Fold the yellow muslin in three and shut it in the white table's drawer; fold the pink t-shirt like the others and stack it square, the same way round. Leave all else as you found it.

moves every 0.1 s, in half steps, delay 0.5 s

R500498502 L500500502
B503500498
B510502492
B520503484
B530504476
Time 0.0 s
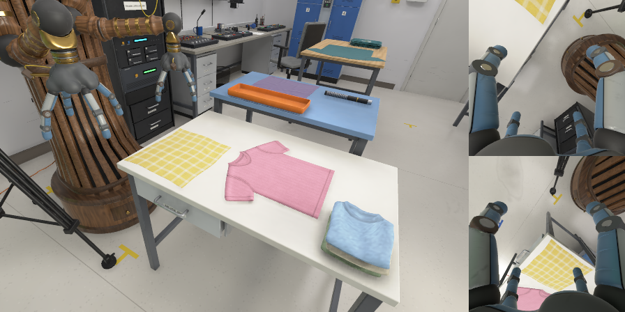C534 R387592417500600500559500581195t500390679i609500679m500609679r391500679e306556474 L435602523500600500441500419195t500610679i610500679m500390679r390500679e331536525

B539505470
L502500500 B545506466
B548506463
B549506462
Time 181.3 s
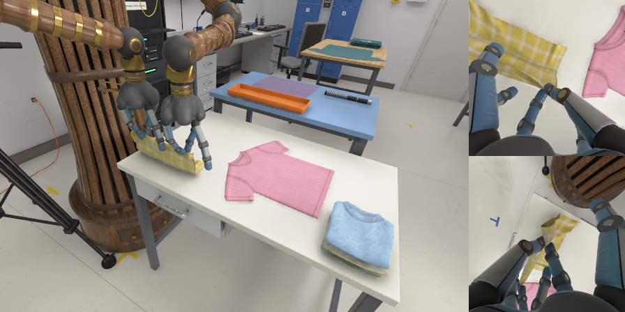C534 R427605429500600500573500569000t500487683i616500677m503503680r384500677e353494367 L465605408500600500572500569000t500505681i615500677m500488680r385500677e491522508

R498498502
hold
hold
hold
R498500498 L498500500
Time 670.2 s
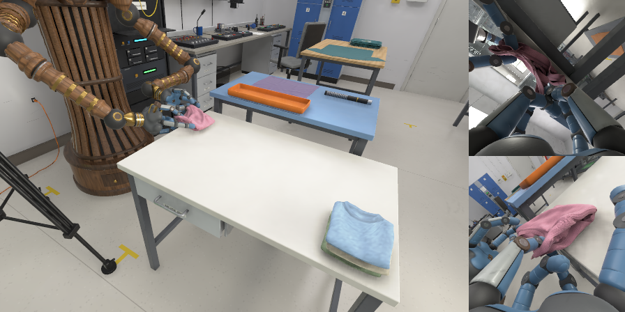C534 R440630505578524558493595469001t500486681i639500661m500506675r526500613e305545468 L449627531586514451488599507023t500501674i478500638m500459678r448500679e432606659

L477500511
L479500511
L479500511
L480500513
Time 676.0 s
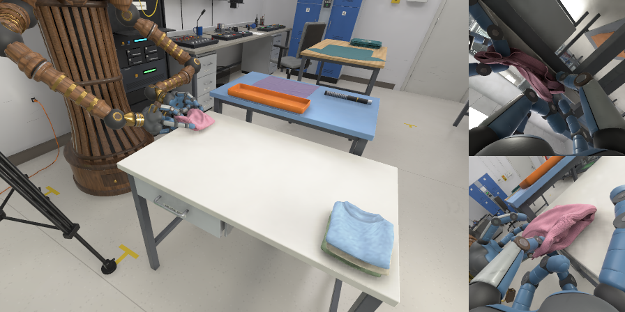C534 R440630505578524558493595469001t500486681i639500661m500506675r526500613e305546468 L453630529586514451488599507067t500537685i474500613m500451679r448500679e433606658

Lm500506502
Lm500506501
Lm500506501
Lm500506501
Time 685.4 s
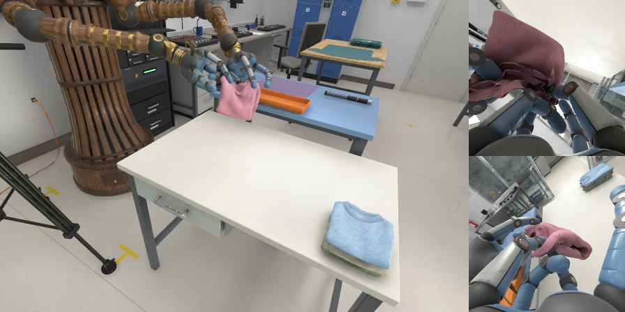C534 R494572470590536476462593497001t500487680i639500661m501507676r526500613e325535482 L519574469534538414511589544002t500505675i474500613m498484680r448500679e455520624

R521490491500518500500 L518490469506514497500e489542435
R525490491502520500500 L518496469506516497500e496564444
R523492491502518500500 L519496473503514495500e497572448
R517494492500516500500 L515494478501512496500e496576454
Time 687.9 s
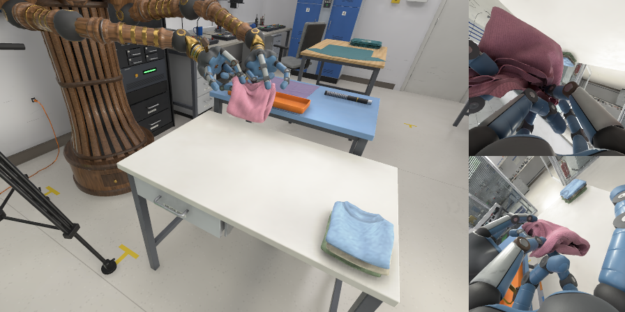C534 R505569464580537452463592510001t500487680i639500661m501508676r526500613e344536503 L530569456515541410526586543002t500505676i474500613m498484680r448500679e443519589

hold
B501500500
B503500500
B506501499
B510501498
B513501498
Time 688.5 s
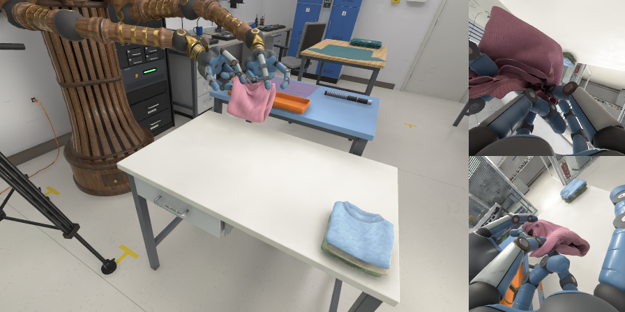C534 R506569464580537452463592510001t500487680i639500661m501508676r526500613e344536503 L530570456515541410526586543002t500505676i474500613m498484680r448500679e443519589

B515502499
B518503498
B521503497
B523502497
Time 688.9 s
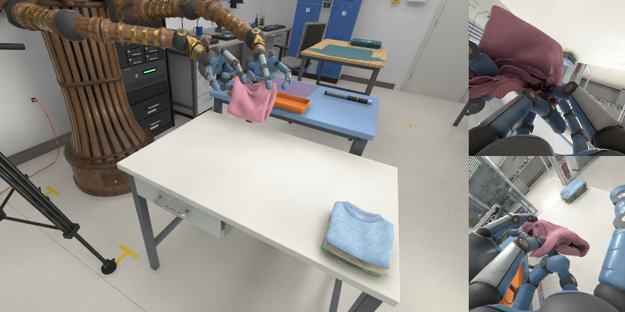C534 R506569463580537452463592510001t500487680i639500661m501508676r526500613e345536502 L531569454515541410526586543002t500505676i474500613m498484680r448500679e444519588

B526503497
B528503496
B530503496
B532504496
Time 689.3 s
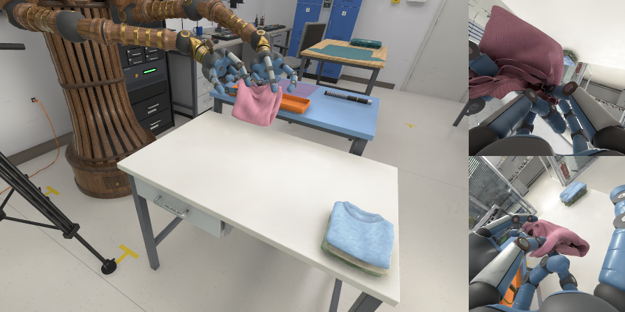C534 R511569456579537452463592510001t500487680i639500661m501508676r526500613e349536497 L536569447514541410526586543002t500505676i474500613m498484680r448500679e448519582

B534504495
B536504495
B538504496
B539505495
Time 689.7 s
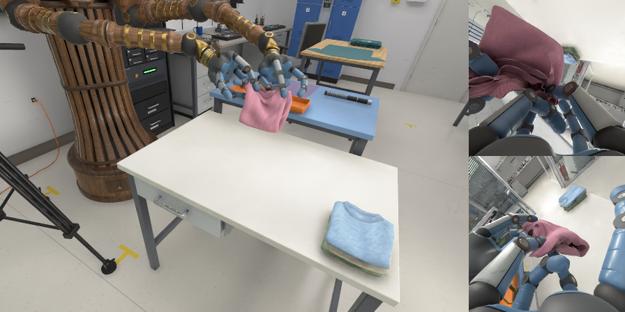C534 R518569445579537451463592510001t500487680i639500661m501508676r526500613e356536488 L542570436513541410527586543002t500505676i474500613m498484680r448500679e456519572

B539505495
B540505495
B541504495
B541505494
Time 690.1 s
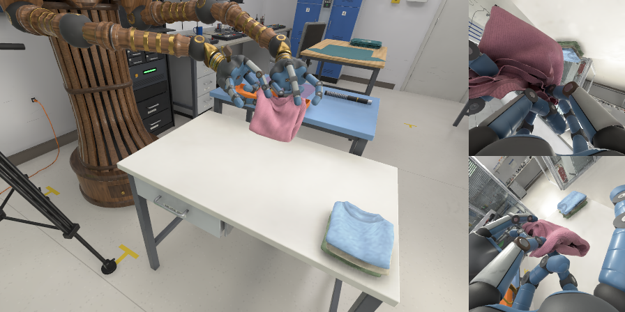C534 R526569431578537450463592511001t500487680i639500661m501508676r526500613e365536476 L551569422512541410527586543002t500505676i474500613m498484680r448500679e466519559

B541505494
B541505494
B541505495
B541505495
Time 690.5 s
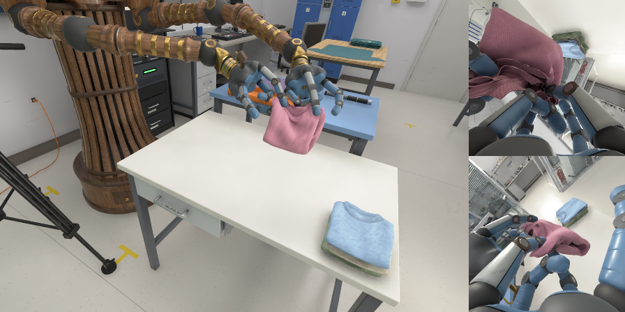C534 R536569415577537449463592511001t500487680i639500661m501508676r526500613e376536463 L560569405511541409528586542002t500505676i474500613m498484680r448500679e478519544

B540504495
B539504495
B537504495
B536504495
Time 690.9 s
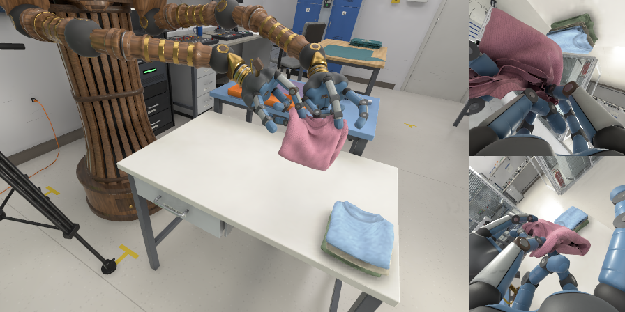C534 R546569397576537447463592512001t500487680i639500661m501508676r526500613e386536448 L570570387509541409529586542002t500505676i474500613m498484680r448500679e490519527

B535504496
B533504496
B531504496
B529504496
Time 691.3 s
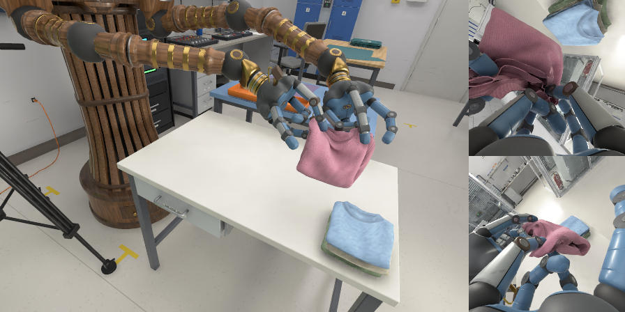C534 R555569380576537446464592513001t500487680i639500661m501508676r526500613e396536434 L579570370508541409529586541002t500505676i474500613m498484680r448500679e501519511

B526503496
B524502497
B522502498
B519502498
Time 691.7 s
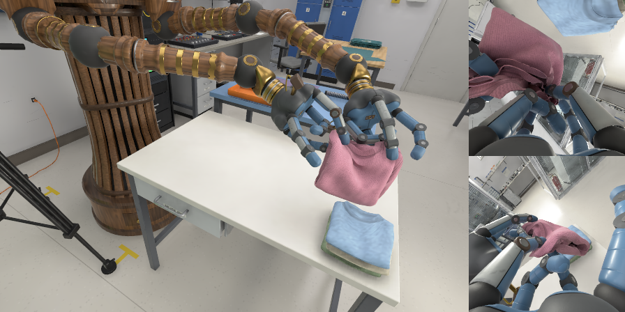C534 R562569366575537445464592513001t500487680i639500661m501508676r526500613e404536421 L586570355506541409530586541002t500505676i474500613m498484680r448500679e511519497

B516502497
B513502498
B510502499
B508501499
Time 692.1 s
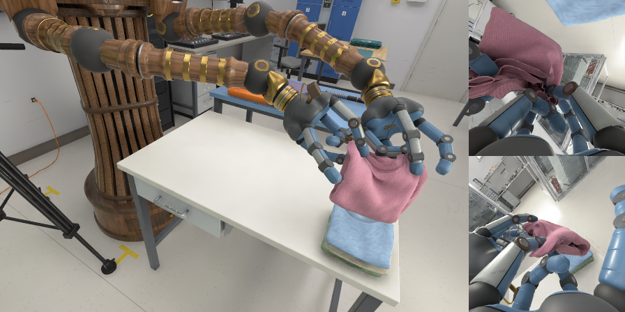C534 R568569355574537444464592513001t500487680i639500661m501508676r526500613e411536411 L592569344505541409530586540002t500505676i474500613m498484680r448500679e518519486

B505500499
hold
hold
hold
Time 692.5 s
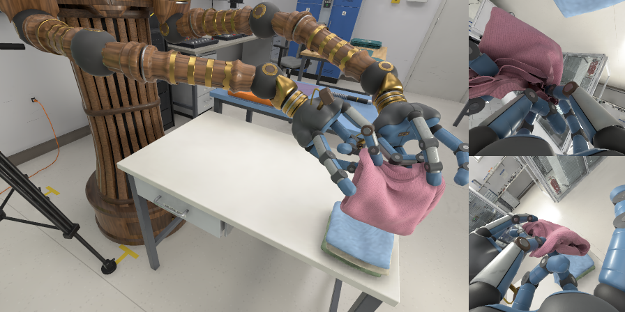C534 R571569348574537444464592514001t500487680i639500661m501508676r526500613e415536405 L595570337505541409531586540002t500505676i474500613m498484680r448500679e522518480

hold
hold
hold
hold
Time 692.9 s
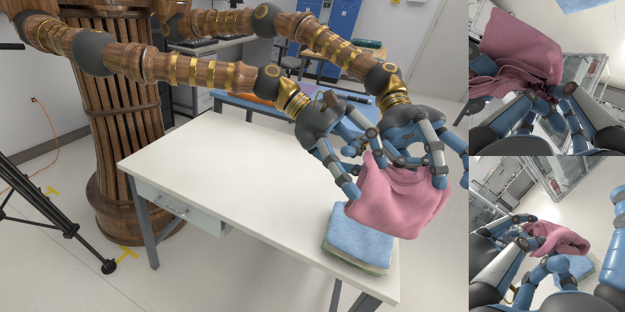C534 R572569346574537444464592514001t500487680i639500661m501508676r526500613e416536403 L595570335505541409531586540002t500505676i474500613m498484680r448500679e524519477

hold
R494500503 L494500503
R494512503e510522511 L494512503e494538487
R496528501e510540513 L494528503e494554487
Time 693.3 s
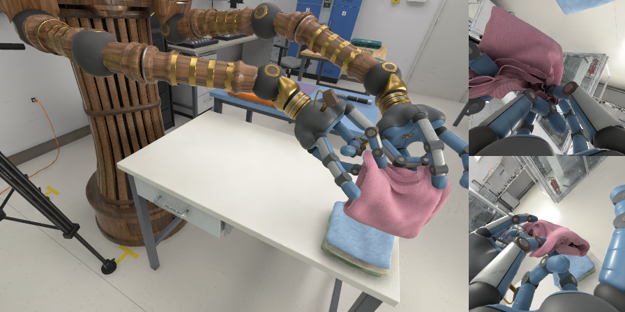C534 R572569347574537444464592514001t500487680i639500661m501508676r526500613e416536403 L595570335505541409531586540002t500505676i474500613m498484680r448500679e524519477

R496542501e510552513 L496542503e496566488
R496548501e510552511 L496548503e496568488
R496548503e510552511 L495546505e496566488
R496542503e510552511 L494542503e494566489
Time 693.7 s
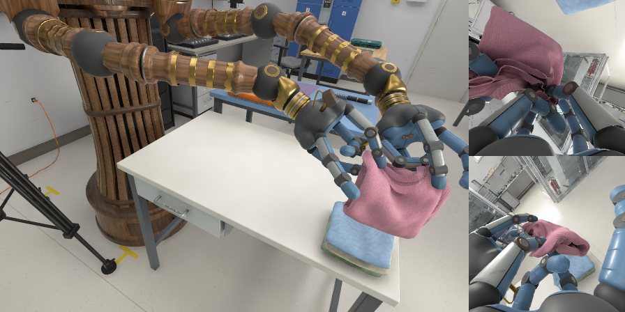C534 R572569347574537444464592514001t500487680i639500661m501508676r526500613e416536403 L595570335505541409531586540002t500505676i474500613m498484680r448500679e524519477

R494536503e510548511 L496536503e494562489
R494530501e510542511 L494530503e494556489
R494522501e510538511 L495520505e494550489
R496508503 L495508505
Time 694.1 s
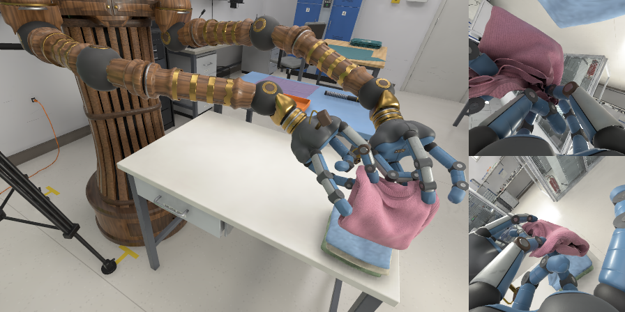C534 R572580346574537444464592514001t500487680i639500661m501508676r526500613e416545403 L595581335505541409531586540002t500505676i474500613m498484680r448500679e524528477

hold
hold
hold
hold
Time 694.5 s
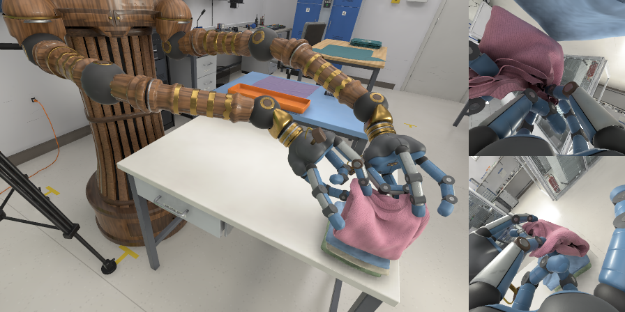C534 R572588347574537444464592514001t500487680i639500661m501508676r526500613e416554403 L595589335505541409531586540002t500505676i474500613m498484680r448500679e524537477

hold
hold
L496496503
hold
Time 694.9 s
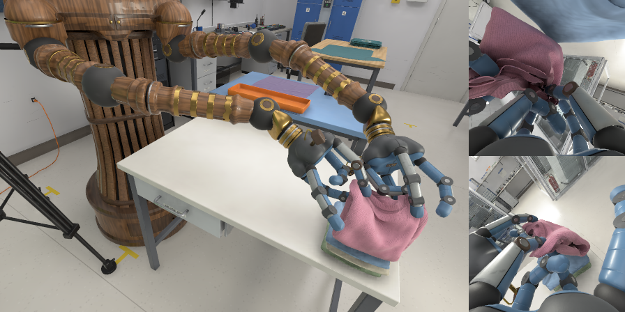C534 R572589347574537444464592514001t500487680i639500661m501508676r526500613e416556403 L595589335505541409531586540002t500505676i474500613m498484680r448500679e524538477

L494498503
R494498503
R495498505 L492498503498500500500
R495500507 L492500501496500501500e504528497
R495500509 L492500501496500499500e508530503
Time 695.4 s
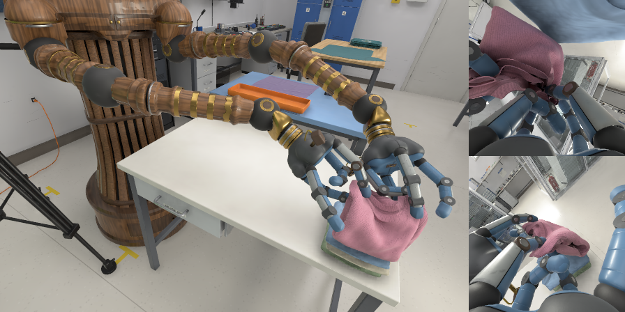C534 R572589347574537444464592514001t500487680i639500661m501508676r526500613e416556404 L595589335505541409531586540002t500505676i474500613m498484680r448500679e524539477

R495502507 L492502503496500499500
R497502506 L490504503496500501500
R497504506 L492504503494502501500
R497504506 L494506503e501536496
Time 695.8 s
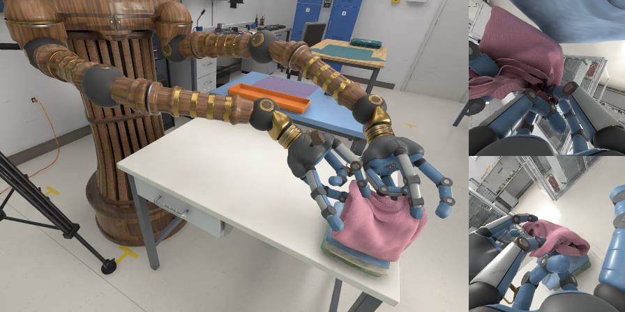C534 R572589347574537444464592514001t500487680i639500661m501508676r526500613e416556403 L595590335505540409531587540002t500505676i474500613m498484680r448500679e524539478

R497506506 L497508505e501534496
R497506506 L494506503e499530494
R497508506502500500500 L495506505e501528492
R497508506 L497508505e496526488
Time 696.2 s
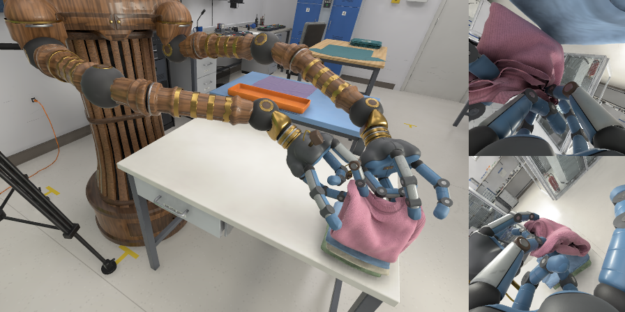C534 R572590348574537444464592514001t500487680i639500661m501508676r526500613e416556403 L594590335505538407531588537002t500505676i474500613m498484680r448500679e526540480

R499508506 L499508506e498528488
R499508508 L499506508500502500500e497530490
R499508510500502500500 L502506512502502500500e495526495
R501508510 L502508512e495524495
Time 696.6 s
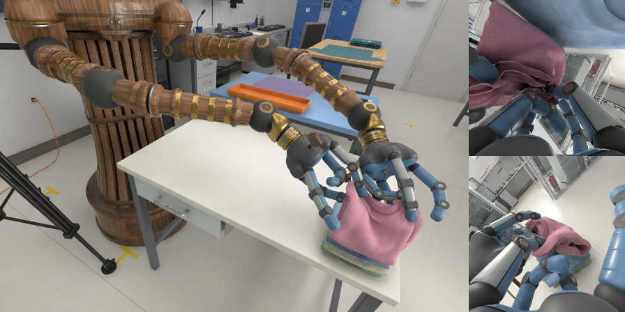C534 R572592349574537444464592514001t500487680i639500661m501508676r526500613e416557403 L594592335504536407531588535002t500505676i474500613m498484680r448500679e528544482

R502506512 L502506514502500500500e499522494
R502508512500502500500 L502506518e501520496
R502508512 L504506518502500500500e501520494
R502506512 L506506517504502499500e497524494
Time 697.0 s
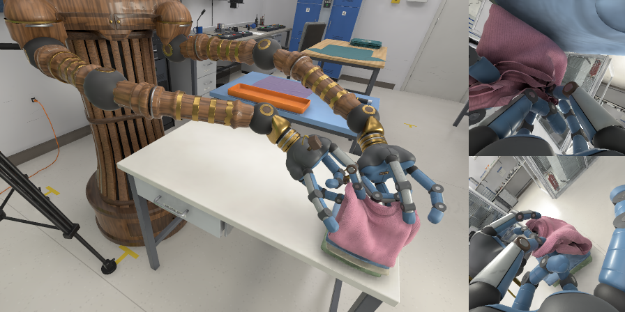C534 R572594350574538444464592515001t500487680i639500661m501508676r526500613e416558404 L594595336503536407531588535002t500505676i474500613m498484680r448500679e529546483

R502506512 L504506518e497520492
R502512514500502502500 L502510516502500500500
R502510512 L504508514502500500500
R502508512 L504508516502502500500
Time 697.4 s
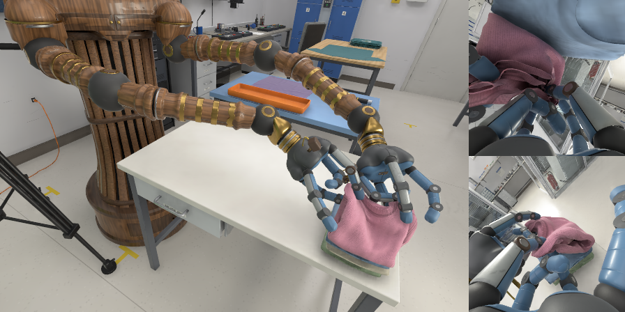C534 R573597353573538443464592515001t500487680i639500661m501508676r526500613e418560406 L595597339503538407531588537002t500505676i474500613m498484680r448500679e530547485

R502510512498500500500 L504510516502502500500
R502510514 L502510514
R502510512 L502508514502500500500
R501506510500502502500 L502506514
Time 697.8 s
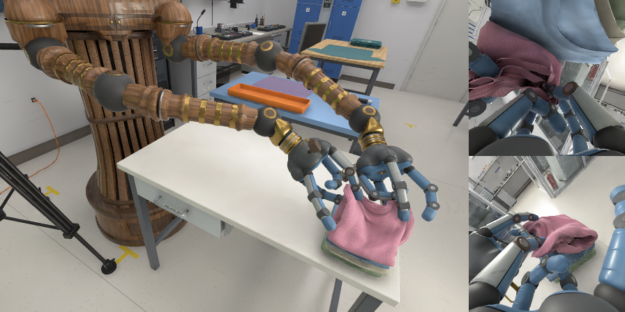C534 R575599355572539442463592516001t500487680i639500661m501508676r526500613e420561408 L597600342502539408532587538002t500505676i474500613m498484680r448500679e531548487

R499504508 L501504510502502500500
R499502508 L499502508
R497502505 L497500505
hold
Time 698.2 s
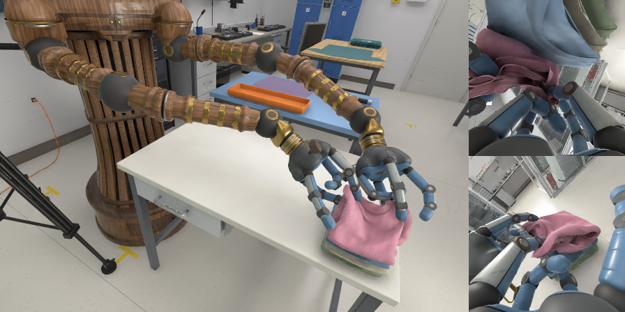C534 R576602357572539442463592515001t500487680i639500661m501508676r526500613e422562411 L599602345501541409532586539002t500505676i474500613m498484680r448500679e532549488

hold
L496496503
hold
hold
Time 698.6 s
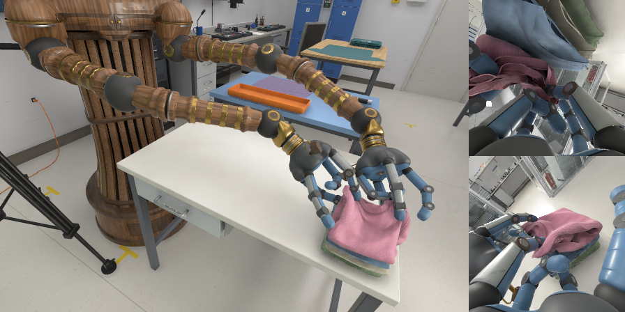C534 R577604359571539441462591516001t500487680i639500661m501508676r526500613e423563413 L600604347500542409532586540002t500505676i474500613m498484680r448500679e532550488

hold
hold
L494496503
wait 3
R497500505 L497498505
R499504506 L499502508502500500500
R501506510 L502506512
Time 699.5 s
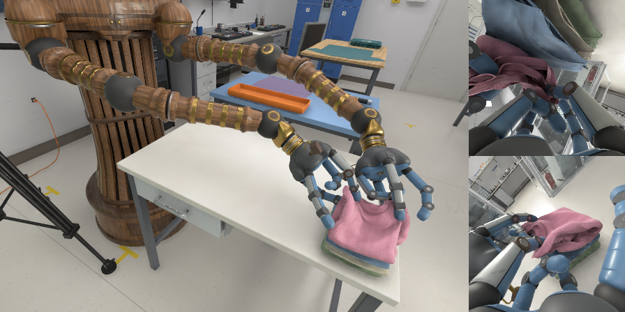C534 R577604359571539441462591516001t500487680i639500661m501508676r526500613e423563413 L600604347501542409532586540002t500505676i474500613m498484680r448500679e532550488

R502508512500500502500 L502508512502500500500
R500510512 L502510512
R500508512 L502508512502500500500e497528494
R500508512 L502508512
R502508512500500502500 L502508512502502500500
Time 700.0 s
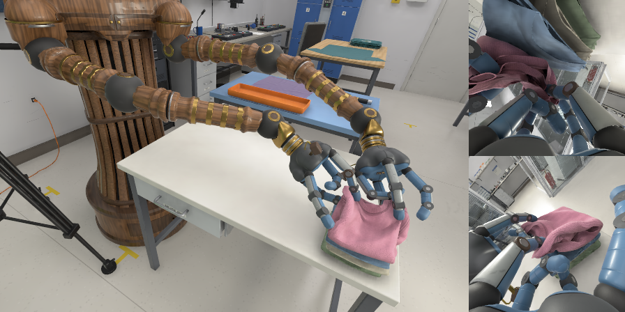C534 R577604360571539442462591516001t500487680i639500661m501508676r526500613e424564414 L600605348501543410532586541002t500505676i474500613m498484680r448500679e532550489

R501510510 L499508510502502500500
R499508510 L497506508
R497508510500502500500 L499506508502500500500
R497506508 L499504508
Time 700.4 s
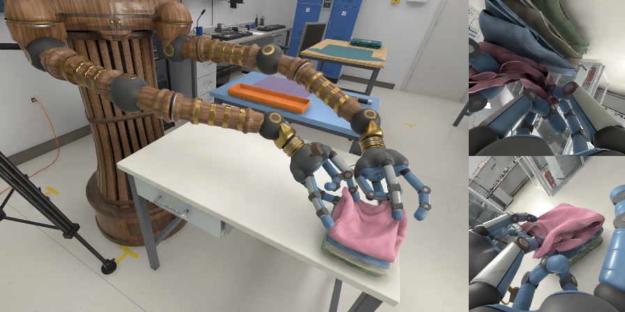C534 R579607362570540442461591516001t500487680i639500661m501508676r526500613e425565416 L602607350501544410532585542002t500505676i474500613m498484680r448500679e533552490

R497504506 L499502506
R497502505500500502500m498490494 L497502506502500500500
Rm496488493 L496500503
Rm495487492
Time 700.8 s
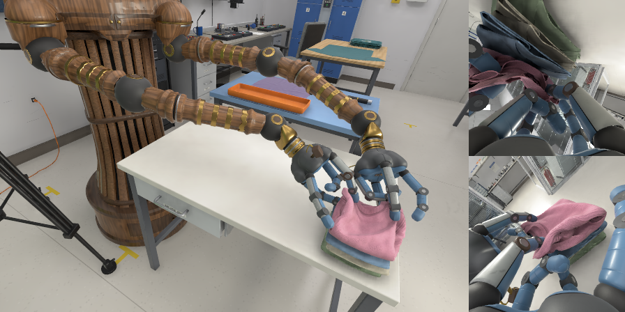C534 R580610364570541442460590516001t500487680i639500661m501508676r526500613e427566420 L603610352500545411533585542002t500505676i474500613m498484680r448500679e533554490

Rm494487491
Rm493487491
Rt500496499m494492495 L494496503
Rt500488502m494494497
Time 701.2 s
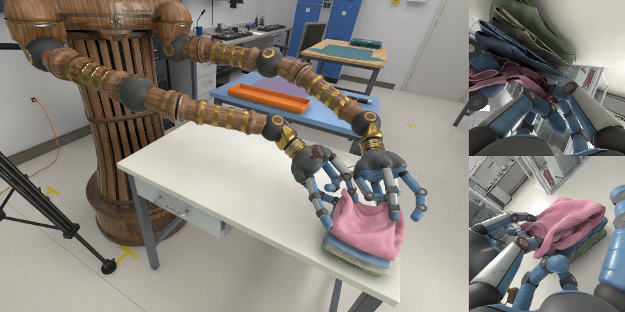C534 R580611365569542441460590516001t500487680i639500661m502507676r526500613e429567422 L603612353500546411533584544002t500505676i474500613m498484680r448500679e533554490

Rt500488502m496497500
Rt500488501m502504503
Rt500488501m504506505
Rt500488501m504506504
Rt500488500m504508505
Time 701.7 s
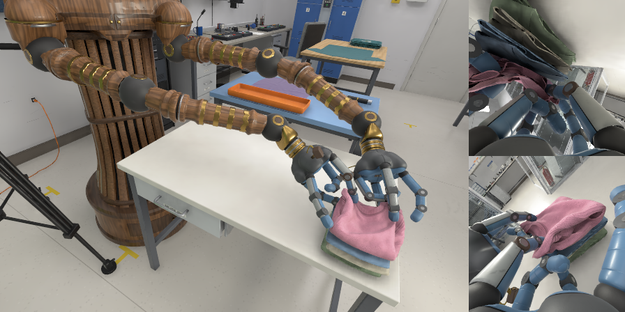C534 R580611365569542441459590516001t500485681i639500661m500506675r526500613e429567423 L603612353499546411533584544002t500505676i474500613m498484680r448500679e533555490

Rt500488500m505509505
Rt500488499m504511505
Rt500488499m503510504
Rt500488498m500508502
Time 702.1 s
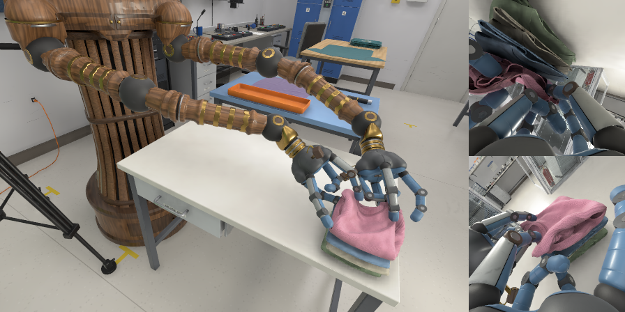C534 R581611365569542441459590516017t500469682i639500661m498505676r526500613e429567423 L603612353500546411533584544002t500505676i474500613m498484680r448500679e533554490

Rt500496497m496506501
Rm493504500
Rm491501499 Lt500504503m502500498
Rm492499499 Lm502493500
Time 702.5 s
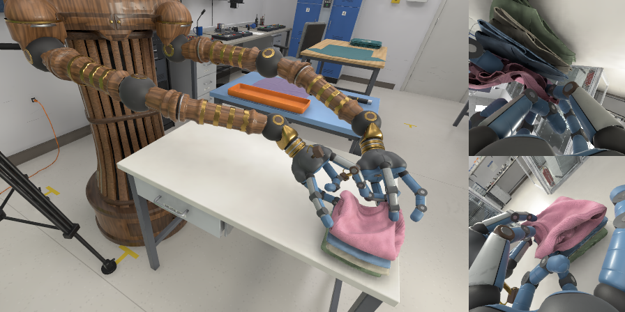C534 R581611365569542441459590516038t500453683i639500661m503510680r526500613e429567423 L603612353500546411533584544002t500505676i474500613m498484680r448500679e533554490

Rm495498501
Rm500496500 Lm500493500
Rm506495500 Lm500493500
Rm510498500 Lm500493500
